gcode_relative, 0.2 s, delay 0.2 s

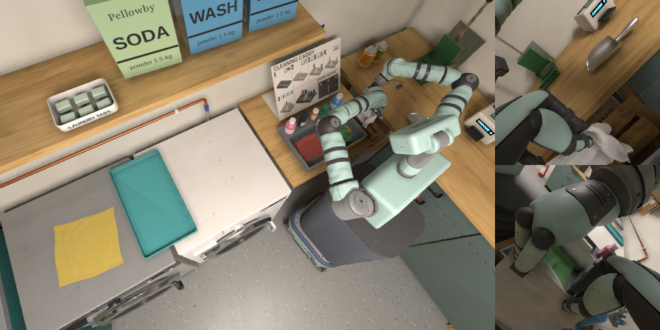R 401 -288 149, 0 2 -100, 9 100 2, 0, tips 13 30 105, 17 42 106, 3 39 106. L 322 -291 149, 0 -2 -100, 9 100 -2, 0, tips 12 -28 105, 18 -40 105, 3 -41 106. Base. Camera 134 704 1234, 28 -27 -92, -60 -80 4

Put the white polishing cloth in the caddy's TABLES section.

T1 G91 G1 X0.5 Y11.0 Z-2.6 A0.4 B-0.2 C0.0 S0.0
T2 G91 G1 X1.3 Y11.2 Z-2.4
